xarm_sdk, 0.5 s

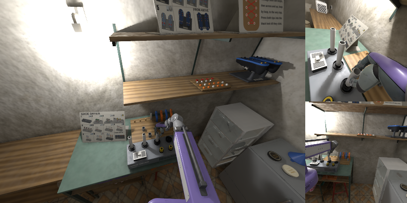R 549 148 204, -25 16 -96, 62 79 -3, 18, tips 15 31 122, 24 64 123, 6 64 122, -8 29 64, -17 31 56. Base. Camera 43 174 922, 80 2 -60, 3 -100 0
arm.set_servo_cartesian([548.9, 148.5, 204.3, -178.5, -17.2, 141.3])
arm.set_gripper_position(165)
arm.move_thumb(15.2, 31.1, 122.0)
arm.move_index(23.5, 64.2, 123.1)
arm.move_middle(6.4, 64.2, 122.4)
arm.move_ring(-7.9, 28.8, 64.2)
arm.move_little(-16.9, 31.2, 56.2)
base.move(0.0, 0.0, 0.0)

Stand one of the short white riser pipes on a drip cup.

arm.set_servo_cartesian([548.9, 148.1, 186.0, -177.9, -16.8, 143.6])
arm.set_gripper_position(28)
arm.move_thumb(16.3, 42.6, 118.4)
arm.move_index(22.6, 58.8, 122.0)
arm.move_middle(5.8, 59.8, 120.7)
arm.move_ring(-8.2, 28.6, 63.6)
arm.move_little(-16.4, 31.0, 57.8)
base.move(0.0, 0.1, 0.0)
